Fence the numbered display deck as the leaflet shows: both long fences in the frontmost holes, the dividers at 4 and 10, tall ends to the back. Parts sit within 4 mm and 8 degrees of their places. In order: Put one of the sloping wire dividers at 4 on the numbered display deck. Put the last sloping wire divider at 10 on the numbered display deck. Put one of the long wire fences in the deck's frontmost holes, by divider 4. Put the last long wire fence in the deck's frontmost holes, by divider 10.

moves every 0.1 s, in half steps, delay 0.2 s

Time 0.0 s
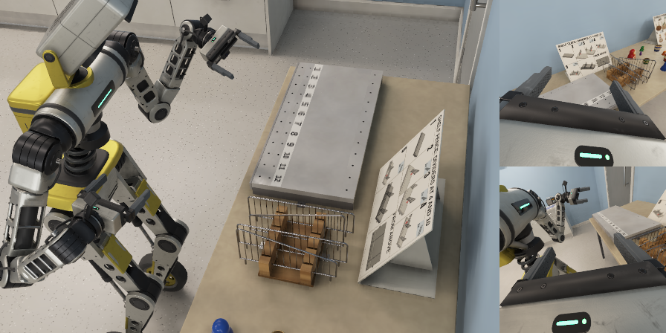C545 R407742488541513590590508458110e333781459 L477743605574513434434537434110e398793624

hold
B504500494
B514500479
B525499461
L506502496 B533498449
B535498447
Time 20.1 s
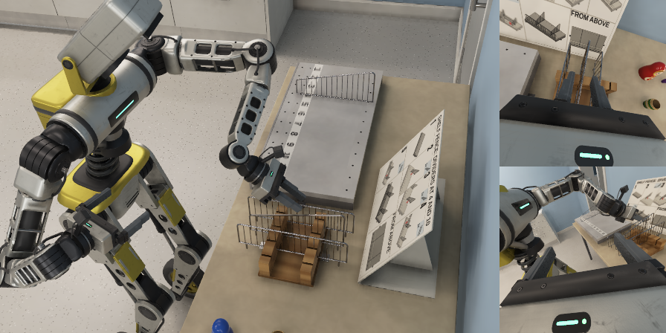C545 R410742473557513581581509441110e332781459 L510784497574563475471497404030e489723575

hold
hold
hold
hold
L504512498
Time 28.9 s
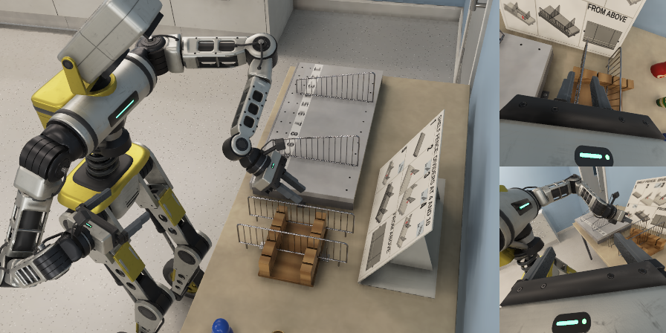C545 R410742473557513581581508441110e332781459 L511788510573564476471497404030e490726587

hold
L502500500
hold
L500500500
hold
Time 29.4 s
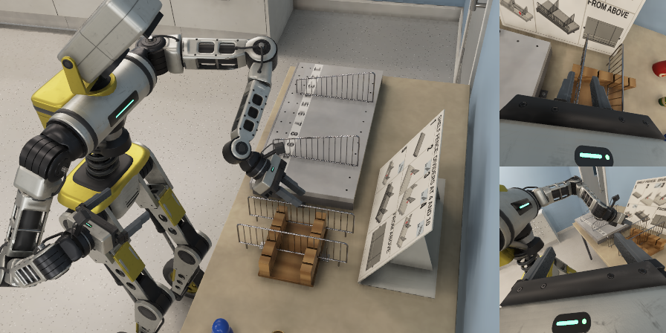C545 R410742473557513581581509441110e332781459 L511790510573564475471496404030e490726587

hold
L502514500
L506526498
L506534498
L506534498
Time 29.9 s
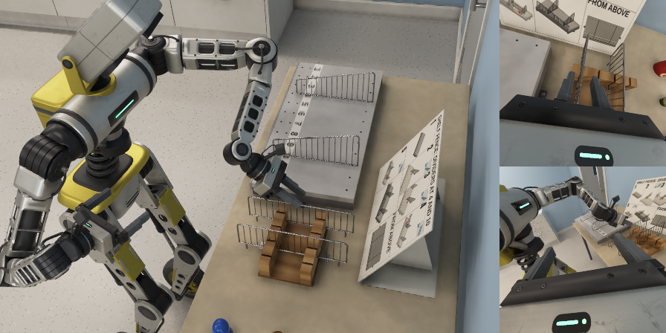C545 R410742473557513581581509441110e332781459 L511792510573564475471496404030e490728586

L506526498
L504518498
L502510500
L500504500
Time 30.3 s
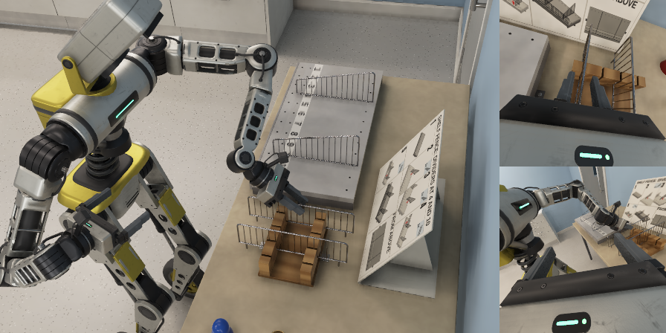C545 R410742473557513581581509441110e332781459 L513798509573564475471496404030e489732585

hold
L500500500500500500470
hold
hold
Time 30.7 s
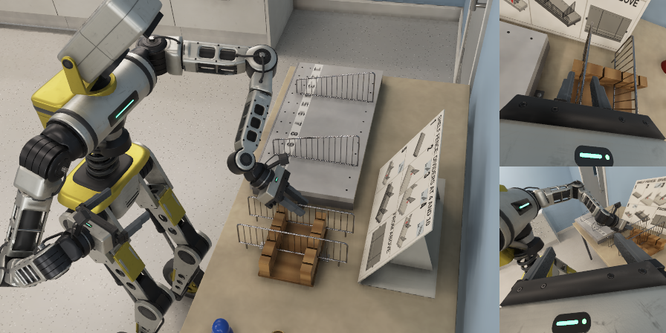C545 R410742473557513581581509441110e332781459 L513799509573564475471496404010e489732585

hold
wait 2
L500482500
L500462500
L500436500e505458510
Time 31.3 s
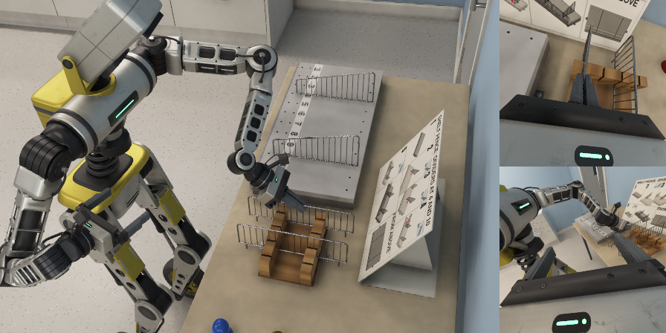C545 R410742473557513581581509441110e332781459 L513798509573564475471496404003e489731586

L500418500e505446512
L500410500e501448512
L500414500e499454512
Re500498502 L502430500
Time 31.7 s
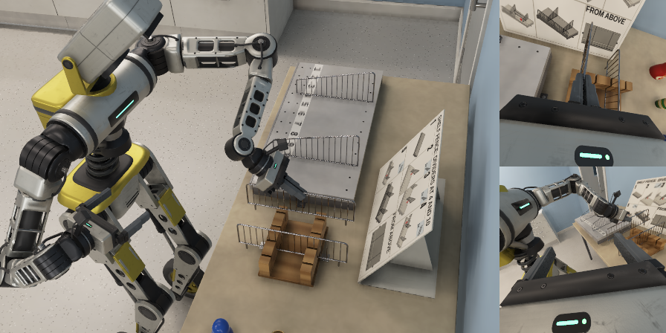C545 R410742473557513581581509441110e332781459 L512781509573564475471496404003e490721588

L500452500
L500476500
hold
hold
